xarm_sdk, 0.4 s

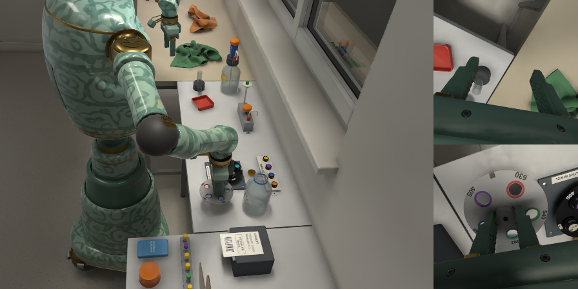R 251 -444 86, 1 1 -100, 32 95 1, 25. L 319 279 197, 0 1 -100, 0 100 1, 70. Camera -139 -1188 1004, 34 67 -66, 92 -38 8
right.set_servo_cartesian([250.6, -444.0, 85.9, 179.5, 0.5, 161.6])
right.set_gripper_position(193)
left.set_servo_cartesian([319.2, 278.6, 196.7, 179.6, 0.2, 180.0])
left.set_gripper_position(542)

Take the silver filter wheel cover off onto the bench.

right.set_servo_cartesian([237.1, -461.2, 20.2, 179.9, 0.7, 161.7])
right.set_gripper_position(2)
left.set_servo_cartesian([319.9, 278.6, 196.5, 179.6, 0.2, 180.0])
